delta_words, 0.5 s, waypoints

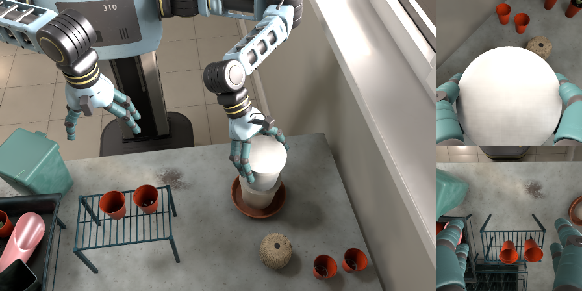R -242 590 471, 0 100 0, 99 0 13, 112, tips 19 -66 131, 19 66 131, -19 66 131, -19 -66 131. L 98 717 465, 41 82 -41, -71 0 -70, 105, tips 19 61 131, 19 -61 131, -19 -50 132, -19 50 132. Camera 905, -1 82 58, 100 1 0

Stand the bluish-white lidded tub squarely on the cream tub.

R right 0 L up 1 tipaway 0 open 6t500518493i500483494m500477495r500523495
